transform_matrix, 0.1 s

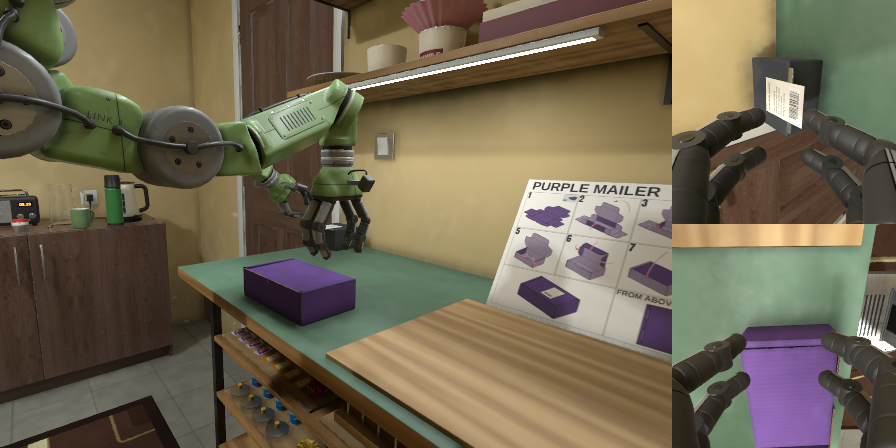R 494 -143 982, 0 0 -100, -100 -2 0, 60, tips 18 -38 147, 18 38 146, -18 38 146, -18 -38 147. L 762 353 988, 79 0 -62, -62 0 -79, 30, tips 18 23 147, 18 -23 147, -18 -23 146, -18 23 147. Base. Camera 57 -681 1136, 62 77 -16, 78 -63 1
right matrix: 0.022 -1.000 0.004 0.494 -1.000 -0.022 0.002 -0.143 -0.002 -0.004 -1.000 0.982; gripper: 0.060; thumb: 0.018 -0.038 0.147; index: 0.018 0.038 0.146; middle: -0.018 0.038 0.146; ring: -0.018 -0.038 0.147
left matrix: 0.000 -0.616 0.787 0.762 -1.000 0.000 0.000 0.353 0.000 -0.787 -0.616 0.988; gripper: 0.030; thumb: 0.018 0.023 0.147; index: 0.018 -0.023 0.147; middle: -0.018 -0.023 0.146; ring: -0.018 0.023 0.147
base: 0.000 0.000 0.000

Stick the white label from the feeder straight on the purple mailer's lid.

right matrix: 0.021 -1.000 0.000 0.497 -1.000 -0.021 0.001 -0.143 -0.001 0.000 -1.000 0.980
left matrix: 0.000 -0.532 0.847 0.784 -1.000 0.003 0.002 0.355 -0.003 -0.847 -0.532 0.943; gripper: 0.029
